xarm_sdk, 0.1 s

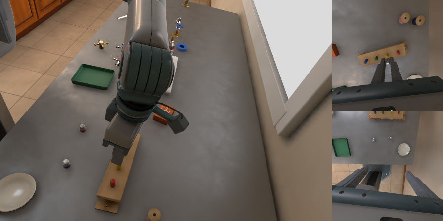R 323 -164 288, 0 0 -100, 0 -100 0, 128. L 598 -142 97, -14 0 -99, 0 -100 0, 16. Camera 709 -412 553, -8 71 -70, 94 28 17
right.set_servo_cartesian([323.0, -163.8, 288.0, -179.9, 0.2, 0.0])
right.set_gripper_position(850)
left.set_servo_cartesian([598.4, -142.4, 97.1, -179.9, 7.8, 0.2])
left.set_gripper_position(106)

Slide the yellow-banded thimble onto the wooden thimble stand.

right.set_servo_cartesian([323.0, -163.8, 288.0, -180.0, 0.1, 0.0])
left.set_servo_cartesian([599.3, -142.7, 90.0, -179.8, 7.8, 0.2])
left.set_gripper_position(60)
